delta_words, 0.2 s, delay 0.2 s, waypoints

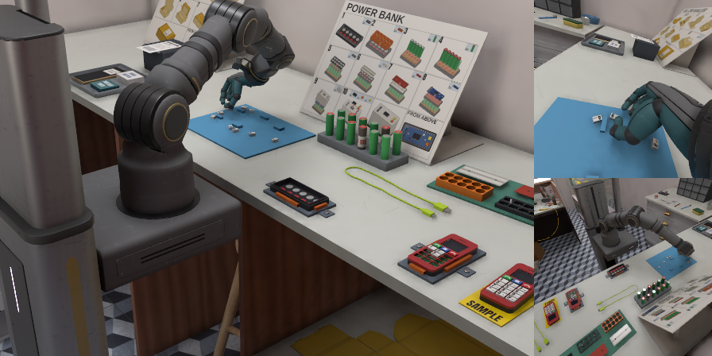R -107 614 1672, -46 87 -17, -35 0 94, 8, tips 15 25 91, 15 54 92, 6 36 63. Base. Camera 640, 0 44 90, 100 0 0

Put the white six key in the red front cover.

R left 9 down 9 away 2 ccw 1 tipright 1t500500500i500500500m500500500 B500500500
